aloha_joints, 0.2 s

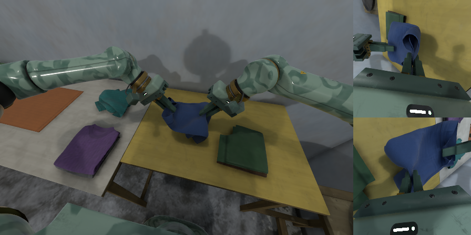R joints 95 34 -84 103 -103 73 -129, 501 -17 919, 0 55 -83, 8 83 55, 8. L joints 96 53 -87 111 130 -64 62, 485 102 932, -1 -68 -73, 7 73 -68, 6. Torso joints 236. Base. Camera 186 16 1264, 62 14 -77, 21 -98 0
[1.677, 0.921, -1.523, 1.933, 2.261, -1.109, 1.078, 0.06, 1.660, 0.588, -1.471, 1.804, -1.796, 1.267, -2.255, 0.07, 0.236, 0.000, 0.000, 0.000]

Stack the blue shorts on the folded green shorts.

[1.678, 0.899, -1.527, 1.945, 2.231, -1.085, 1.109, 0.04, 1.660, 0.624, -1.469, 1.826, -1.786, 1.272, -2.273, 0.04, 0.236, 0.000, 0.000, 0.000]
